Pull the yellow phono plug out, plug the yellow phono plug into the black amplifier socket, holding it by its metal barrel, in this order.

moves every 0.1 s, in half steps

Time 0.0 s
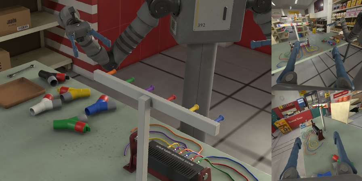C528 R465660627548521415412512453124e476710714 L633660641406507466468523592124e703713724

R500500500500500500493
R510504491504502499500
R523512480507506496478
R546526459514512490500
R568538441521520485485
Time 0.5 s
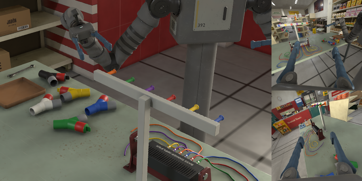C528 R469663623546524414411517457097e478712713 L633660642406507466468523592124e703713724

R584546426526524482500e552532465
R590548420528526481485e552530459
R592550419528526481500e552526457
R592552419530526480484e541520462
R590552420530526480500e518508476
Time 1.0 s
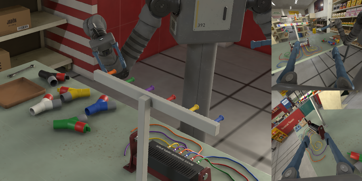C528 R487673606534536413409536479058e488718705 L633660641406507466468523592124e703713724

R590552418529526478484e492494488
R588554418527526479500e468480491
R590556418528526481485e453470483
R588558418528524481500e446460467
R587560416530524480487e426438452
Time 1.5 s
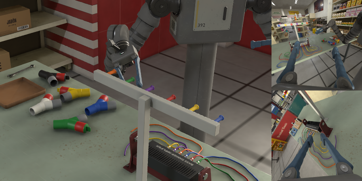C528 R506684589524550417414550505024e483714701 L633660641406507466468523592124e703713724

R585562417529524478500e396402440
R585564417529526478500e378364425
R581568418530526480500e393350405
R575572418530526480500e432362389
R564576417530526480500e478394383
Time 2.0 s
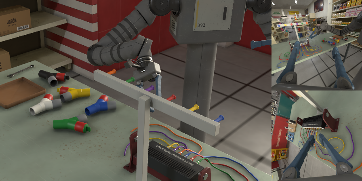C528 R524697572518563425425558531017e464690683 L633660641406507466468523592124e703713724

R558578417529526478500e517434386
R551576421528524481500e543470401
R543570428524522482500e556496418
R532558442521518485500e549502437
R522548456515514489500e536496453
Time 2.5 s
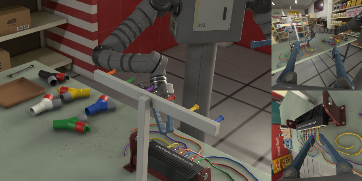C528 R534711557515574434439559552017e471683663 L633660641406507466468523592124e703713724

R512532471510508493500e520492471
R505518484e508492485
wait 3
R498500501
hold
R498500501
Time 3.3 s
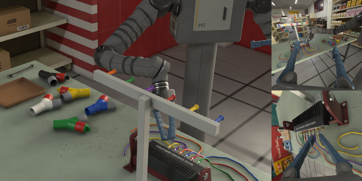C528 R535714554515575436441559555017e473682660 L633660641406507466468523592124e703713724

R498500501
hold
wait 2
R497506499497500497500
R497512497494500494500
R496522493488500489500
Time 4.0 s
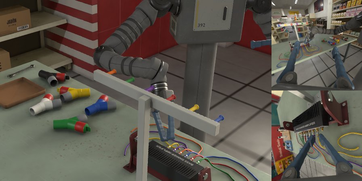C528 R535716554517574435442561554017e473682661 L633660642406507466468523592124e703713724

R496528489485500484500
R498532482481500481500
R502530479480500481500
R504524478482500483500
R505518482485500486500
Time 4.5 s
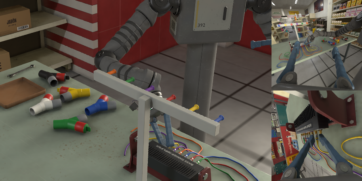C528 R535721550526563426451574546017e473690668 L633660642406507466468523592124e703713724

hold
R502504493
R501500497
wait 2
R500500500500500500484
hold
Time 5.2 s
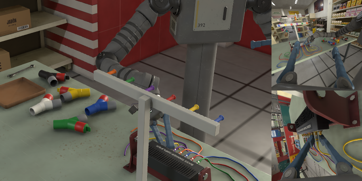C528 R535722549527560425453577544017e474693669 L633660641406507466468523592124e703713724

hold
hold
R500500500
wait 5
R502500499
hold
hold
R501506504495496504500
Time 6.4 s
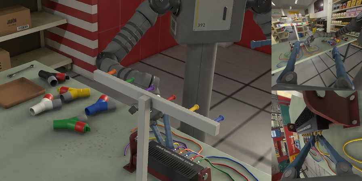C528 R535722549527560425453577544010e474693669 L633660641406507466468523592124e703713724

R500508506494492506500
R505500503500500500500
R510494499510510491500
R507500502505506496500
R502508506495494506500
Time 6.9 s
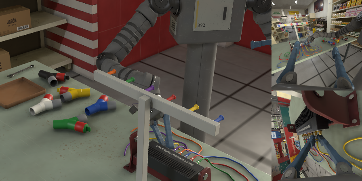C528 R535722549526560424454577545010e475693669 L633660641406507466468523592124e703713724

R505500503499496503500
R508494500508506493500
R505500503505502496500
R502508508493492504500
R505500503496496501500
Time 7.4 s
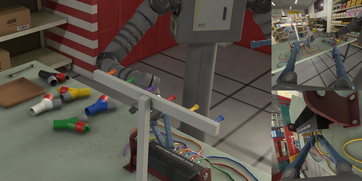C528 R535722549527559424452577542010e475693670 L633660642406507466468523592124e703713724

R508494500506506494500
R505500503506504498500
R502508508494492506500
R505500503496496501500
R508494500506506494500
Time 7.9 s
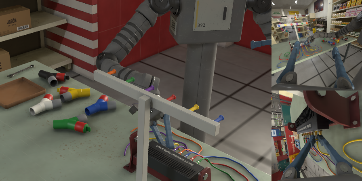C528 R535722549527559424452577543010e475694670 L633660642406507466468523592124e703713724

R505500503505504496500
R502508508494492506500
R505500503496496501500
R508494500506506494500
R505500503505502496500
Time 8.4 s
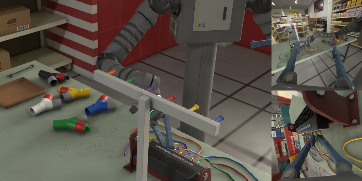C528 R535722549526560425454576546010e475694670 L633660641406507466468523592124e703713724

R502508508495492506500
R505500503496496501500
R508494500506506494500
R505500503503502497500
R502508508494492506500
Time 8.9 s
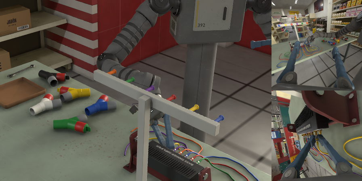C528 R536722550527560425454577545010e476694669 L633660641406507466468523592124e703713724

R505500503497496503500
R508494500506506494500
R505500503505504496500
R502506508495492506500
R506500505496496501500
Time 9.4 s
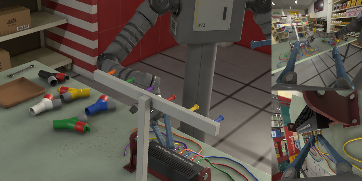C528 R536722550527559424452577542010e475694670 L633660641406507466468523592124e703713724

R510494499506506494500
R505500503503502497500
R502508508495492506500
R506500505497496503500e492496502
R510494499506506494500
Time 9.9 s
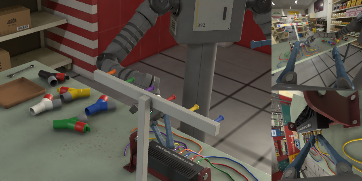C528 R536722550527559424452577543010e475694671 L633660641406507466468523592124e703713724

R505500503503502497500
R502506508495492504500
R506500505496496501500
R510494499506506494500
R507500502504502499500
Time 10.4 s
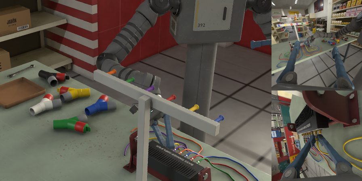C528 R536722550526560425454577545010e475694670 L633660641406507466468523592124e703713724

R502508508495492506500
R506500505496496501500
R510494499506506494500
R505500503505504496500
R500508508494492506500
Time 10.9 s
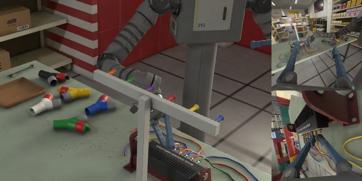C528 R536722550526560425454576545010e476694669 L633660641406507466468523592124e703713724

R502506508492490507500
R506502505500498500500
R508500504507504496500
hold
hold
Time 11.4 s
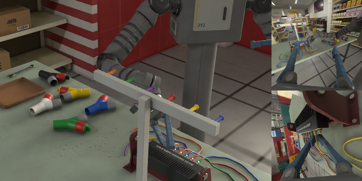C528 R536722550527560424453577544010e475694670 L633660641406507466468523592124e703713724

hold
hold
R502506508497494503500
R500508508494492506500
R506500505502500499500
R512492498512510490500
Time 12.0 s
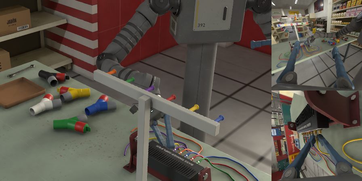C528 R536722550527559424451577542010e475694671 L633660641406507466468523592124e703713724

R507500502507504496500
R502508508495492504500
R506502505496496501500
R510494499506506494500
R507500502503504497500
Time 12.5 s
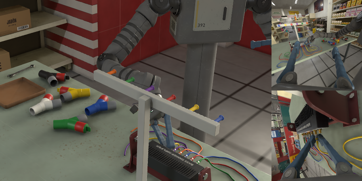C528 R536722550526561425454576546010e476695670 L633660641406507466468523592124e703713724

R502508508494492506500
R506502505496496501500
R510494499506506494500
R505500503505502496500
R502508508495492506500
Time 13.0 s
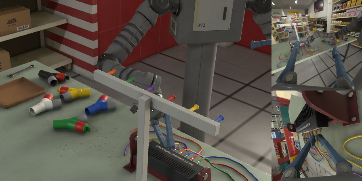C528 R536722550526560425454576545010e476695670 L633660641406507466468523592124e703713724

R506502505496496501500
R510494499506506494500
R507500502503502497500
R502508508495492506500
R506502505497496503500
